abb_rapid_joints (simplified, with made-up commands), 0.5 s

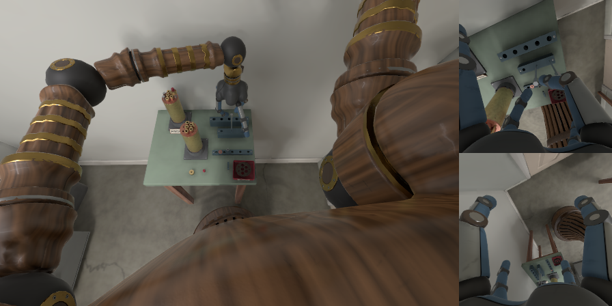R joints 30 107 84 117 72 87 -57, 108 -751 427, 0 0 -100, 0 100 0, 195, tips 0 -110 179, 109 0 179, 0 109 179, -109 0 179. L joints -1 83 -95 90 -97 85 5, 557 -223 200, 0 0 -100, 7 -100 0, 26, tips 0 23 179, 146 0 157, 0 -23 179, -146 0 158. Torso joints 467. Base. Camera 94 -28 829, 39 -16 -91, -37 -93 0
T_ROB_R: MoveAbsJ [30.1,107.2,84.4,116.7,72.3,87.2,-57.2], v10, fine, tool0;
T_ROB_R: g_MoveTo 195.4;
T_ROB_R: Set_thumb [0.0,-109.6,178.9];
T_ROB_R: Set_index [109.4,0.0,179.0];
T_ROB_R: Set_middle [0.0,109.4,179.0];
T_ROB_R: Set_ring [-109.4,0.0,179.0];
T_ROB_L: MoveAbsJ [-1.1,83.2,-95.3,89.9,-96.8,84.8,5.4], v10, fine, tool0;
T_ROB_L: g_MoveTo 26.4;
T_ROB_L: Set_thumb [0.0,22.9,178.7];
T_ROB_L: Set_index [146.3,0.0,157.3];
T_ROB_L: Set_middle [0.3,-23.1,178.6];
T_ROB_L: Set_ring [-145.7,-0.1,157.6];
Set_torso [466.8];
Set_base [0.0,0.0,0.0];

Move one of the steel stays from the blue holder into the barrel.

T_ROB_L: MoveAbsJ [-1.1,82.4,-96.4,89.5,-97.6,83.4,-0.6], v40, fine, tool0;
T_ROB_L: g_MoveTo 26.6;
T_ROB_L: Set_thumb [0.0,22.1,178.7];
T_ROB_L: Set_index [145.6,0.0,157.7];
T_ROB_L: Set_middle [0.3,-23.7,178.6];
T_ROB_L: Set_ring [-145.5,-0.1,157.7];
Set_base [0.0,0.1,0.0];
